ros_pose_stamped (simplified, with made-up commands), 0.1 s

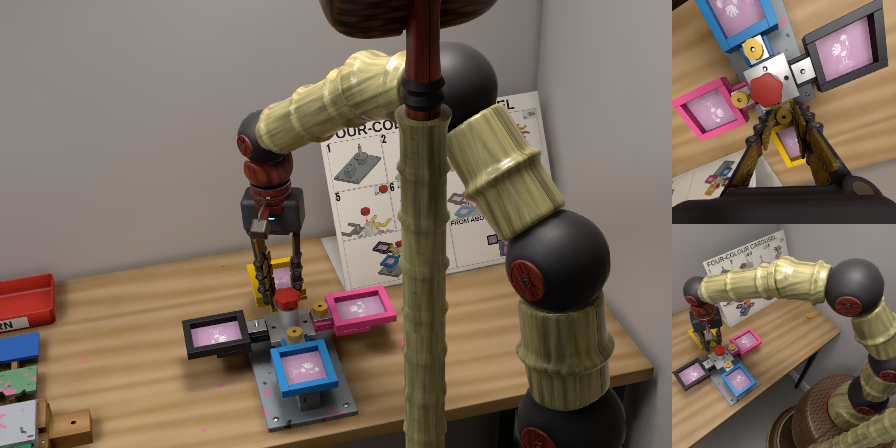R 501 331 106, -1 -1 -100, 24 97 -1, 32. Camera -799 341 1059, 84 -7 -54, -11 -99 -5
pose: {position: {x: 0.5013, y: 0.3313, z: 0.1060}, orientation: {x: -0.123, y: -0.992, z: 0.005, w: 0.002}}
gripper: {position: 0.0317}

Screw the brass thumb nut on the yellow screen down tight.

pose: {position: {x: 0.5007, y: 0.3311, z: 0.1062}, orientation: {x: 0.129, y: -0.992, z: 0.003, w: 0.005}}
gripper: {position: 0.0178}
